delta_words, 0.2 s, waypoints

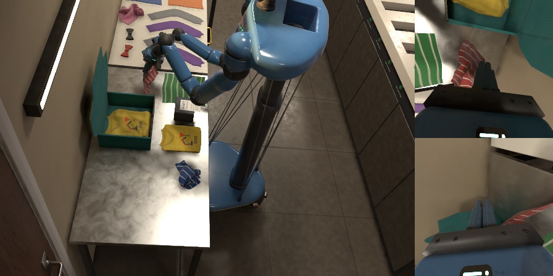R -165 1486 1734, -83 49 -29, 45 87 18, 6. L -142 1427 1533, -43 90 0, -90 -43 0, 2. Base. Camera 1653, 10 79 61, 99 -13 0

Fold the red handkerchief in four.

R right 12 up 12 near 1 ccw 1 tipleft 1 close 3 L right 16 up 21 away 1 tipaway 0 close 2 B500500500
